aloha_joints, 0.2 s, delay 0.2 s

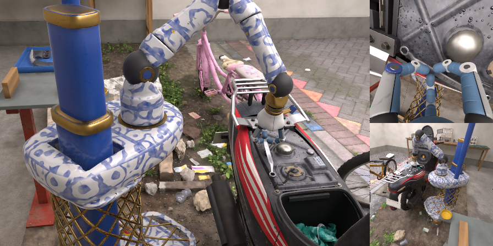R joints 24 46 -39 113 61 50 37, 351 -304 35, 20 18 -96, -74 -61 -27, 11, tips 0 -13 130, 13 5 133, -13 5 133. Torso joints 480. Base. Camera -671 -775 705, 68 55 -49, 64 -76 3
[0.427, 0.795, -0.678, 1.973, 1.059, 0.879, 0.642, 0.08, 0.000, -0.013, 0.130, 0.013, 0.005, 0.133, -0.013, 0.005, 0.133, 0.480, 0.000, 0.000, 0.000]

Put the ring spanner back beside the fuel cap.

[0.445, 0.811, -0.657, 1.974, 1.085, 0.865, 0.615, 0.00, 0.000, -0.013, 0.130, 0.007, 0.004, 0.129, -0.007, 0.004, 0.129, 0.480, 0.000, 0.000, 0.000]
